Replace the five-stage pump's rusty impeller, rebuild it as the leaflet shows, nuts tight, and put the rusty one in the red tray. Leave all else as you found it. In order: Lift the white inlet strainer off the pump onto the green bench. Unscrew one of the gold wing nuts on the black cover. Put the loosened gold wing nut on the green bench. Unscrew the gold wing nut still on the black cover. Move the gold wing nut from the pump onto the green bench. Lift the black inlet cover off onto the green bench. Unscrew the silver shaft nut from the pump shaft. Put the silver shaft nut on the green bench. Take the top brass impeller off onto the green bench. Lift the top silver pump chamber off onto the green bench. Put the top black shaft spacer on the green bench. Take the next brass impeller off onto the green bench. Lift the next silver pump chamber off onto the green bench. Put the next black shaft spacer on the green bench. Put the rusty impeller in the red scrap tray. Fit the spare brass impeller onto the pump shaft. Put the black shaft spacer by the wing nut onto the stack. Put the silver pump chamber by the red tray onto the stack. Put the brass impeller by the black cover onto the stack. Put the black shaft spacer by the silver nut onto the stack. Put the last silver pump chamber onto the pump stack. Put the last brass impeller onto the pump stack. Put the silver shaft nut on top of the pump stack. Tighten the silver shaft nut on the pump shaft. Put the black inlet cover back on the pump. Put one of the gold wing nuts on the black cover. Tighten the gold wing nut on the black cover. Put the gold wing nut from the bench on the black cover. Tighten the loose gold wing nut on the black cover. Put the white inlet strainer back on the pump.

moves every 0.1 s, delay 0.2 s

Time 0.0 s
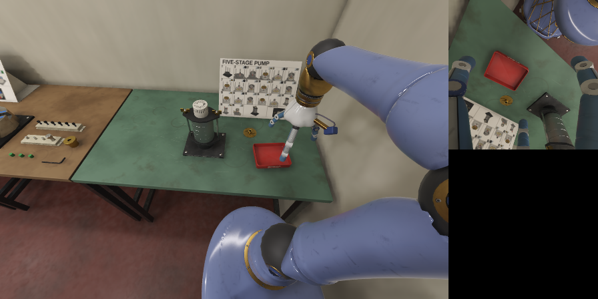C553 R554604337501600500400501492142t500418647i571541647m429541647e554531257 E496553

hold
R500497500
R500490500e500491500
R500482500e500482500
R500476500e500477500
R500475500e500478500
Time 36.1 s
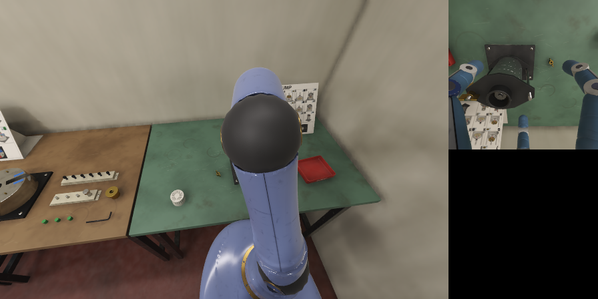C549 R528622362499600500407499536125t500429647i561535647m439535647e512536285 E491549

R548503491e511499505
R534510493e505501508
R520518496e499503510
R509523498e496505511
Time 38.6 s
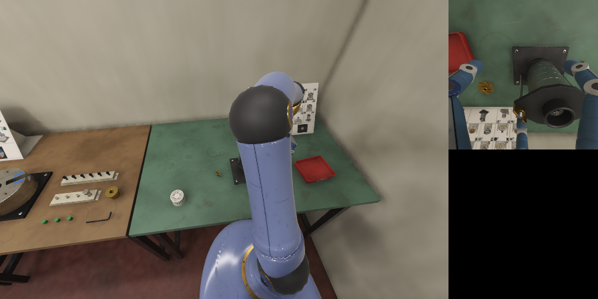C549 R551633366500600500407500537127t500429647i561535647m435534646e514541299 E491549

R509499481m506501501
R516499486m508499502
R521500495m508496502
R522500503m508494502
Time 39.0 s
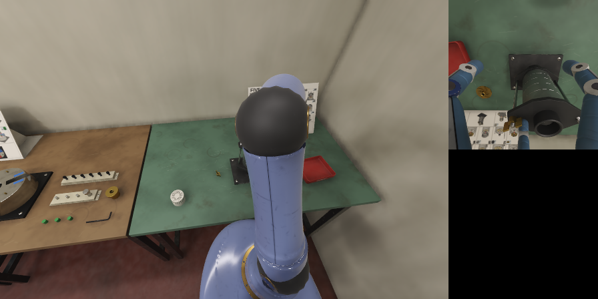C549 R551633358500600501407499536131t500429647i561535647m432541645e517537291 E491549

R518500512m507494502
R511500519m503492502
R502500522m498493501
R493501521m493495500e490511517
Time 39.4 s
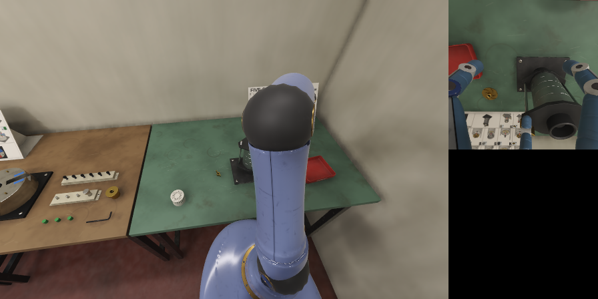C549 R558633358499600500406499535124t500429647i561535647m444540646e519538295 E491549

R485501516m491499499
R479500508m491503498
R478500499m492506498
R479500491m493511498
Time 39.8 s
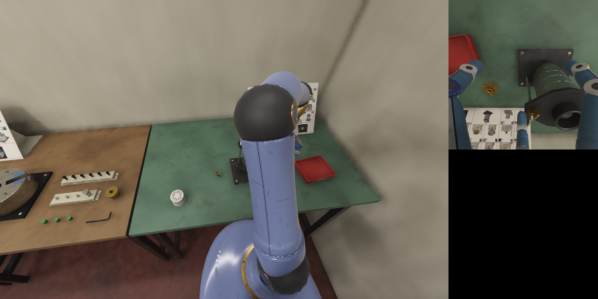C549 R557633366500600500407500536120t500429647i561535647m444528648e516542301 E491549

R485500483m496511498
R495499479m501508500
R505499480m505505501
R513499484m509503502
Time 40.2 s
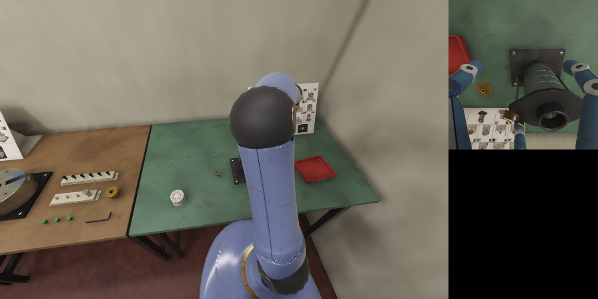C549 R550633362500600501407500537129t500429647i561535647m430532645e515539295 E491549

R519500492m512501502
R522500500m512498503
R519500510m510495503
R514500517m506494502e494510523
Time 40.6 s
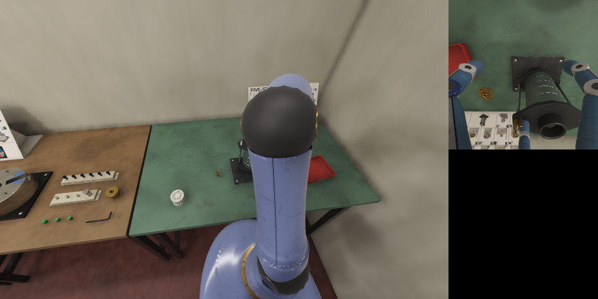C549 R555633357499600501407499536129t500429647i561535647m437544645e519537292 E491549

R506501521m502494501
R497501522m495495500
R488502519m487499499
R481502514m480504498
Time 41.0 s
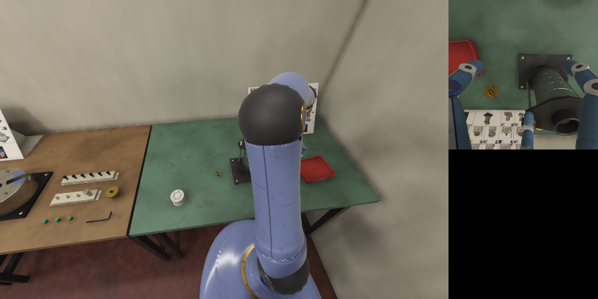C549 R559633362499600501406499535117t500429647i561535647m454538648e518540298 E491549

R477502505m477510497
R477502495m479514496
R484501485m489509496
R492499480
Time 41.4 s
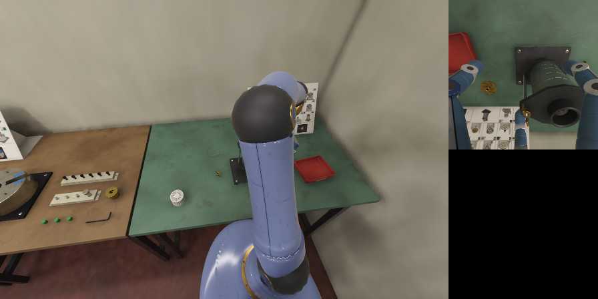C549 R552633366500600501407500537125t500429647i561535647m436530647e514541298 E491549

R503499480m501503500
R511499482m505501502e506495489
R518499489m509500503
R521500497m512496504
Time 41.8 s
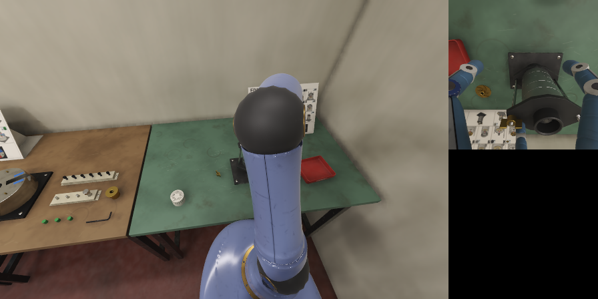C549 R551633358500600501407500536134t500429647i561535647m426540642e517537291 E491549

R521500507m512492504
R519500514m509489504
R512501520m504484504
R504502523m496482503
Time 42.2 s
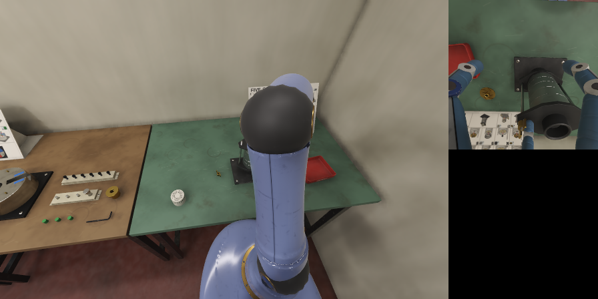C549 R557632358499600501406499534130t500429647i561535647m439551644e519538293 E491549

R494502521m486485501
R487504517m476489500
R481505509m468497498
R480505502m462505496
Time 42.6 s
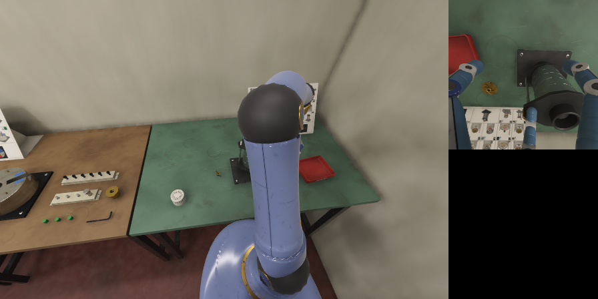C549 R557632365499600502406498534111t500429647i561535647m465535648e517540300 E491549

R483506494m458512494e491499492
R489505488m457518492
R497504485m460524490
R506503486m466526488
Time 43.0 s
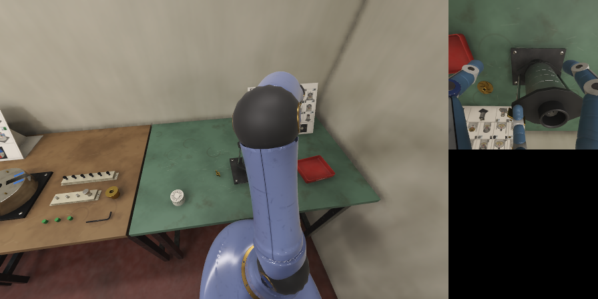C549 R550632362500600502407499536113t500429647i561535647m449514647e515538294 E491549

R514501491m472525488
R519500498m478521488
R520499508m482515489
R519499516m484512490
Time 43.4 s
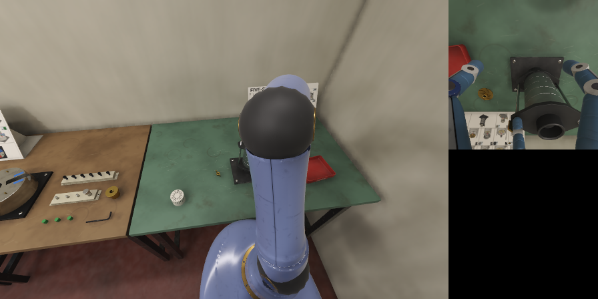C549 R552633356499600501407499536129t500429647i561535647m429531645e518537290 E491549

R512499523m484509491
R503500526m484509492
R492500522m493506496
R485500515m510496505e489507509
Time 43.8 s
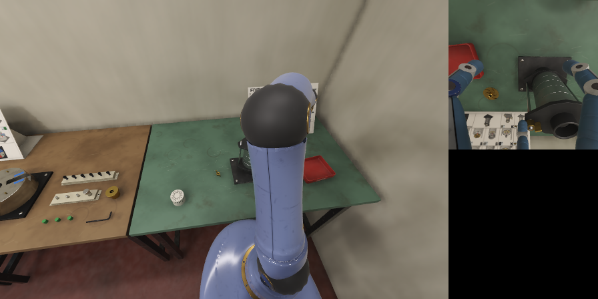C549 R559633360499600500407499536135t500429647i561535647m425541642e518539297 E491549

R481500506m518491508
R480500499m518490508
R484500489
R490500483m506497502
